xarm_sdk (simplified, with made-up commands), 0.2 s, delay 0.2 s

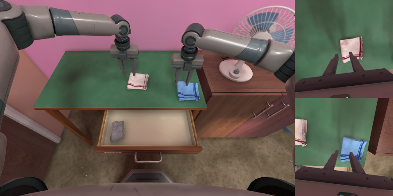R 607 -182 178, -1 -4 -100, -7 -100 4, 46. L 679 103 179, 0 -4 -100, -7 -100 4, 45. Base. Head 0 54. Camera 129 0 709, 58 0 -82, 0 -100 0
right.set_servo_cartesian([607.5, -182.3, 178.5, 177.7, 0.1, -4.3])
right.set_gripper_position(305)
left.set_servo_cartesian([678.9, 103.4, 179.1, 177.6, -0.2, -4.0])
left.set_gripper_position(301)
base.move(0.0, 0.0, 0.0)
head.move(0.1, 54.4)

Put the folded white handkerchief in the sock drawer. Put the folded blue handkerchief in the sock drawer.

right.set_servo_cartesian([605.8, -182.8, 132.0, 177.6, 0.2, -4.3])
right.set_gripper_position(308)
left.set_servo_cartesian([679.8, 103.9, 132.1, 177.6, -0.2, -3.9])
base.move(0.1, 0.1, 0.0)
